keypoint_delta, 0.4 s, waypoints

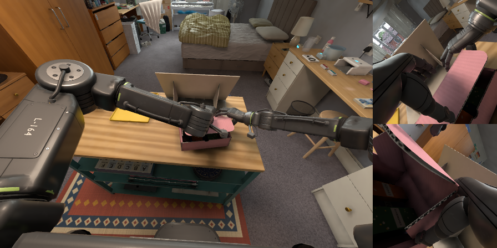R 181 495 455, -39 87 31, -68 -50 54, 69, tips 13 0 105, 18 81 105, 4 82 105, -10 82 102, -23 81 89. L 93 406 366, 10 97 24, -37 26 -89, 73, tips 12 3 105, 18 -82 105, 4 -83 106, -10 -82 102, -23 -83 88. Base. Camera 1403, 0 75 66, 100 0 0

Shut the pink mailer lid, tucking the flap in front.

R501508498507506494492494507t503486496i500500499m500500500r500500500l500501499 L492536516498501498508498503t500500500i500500500m499500500r500500500l500500500 B500500500
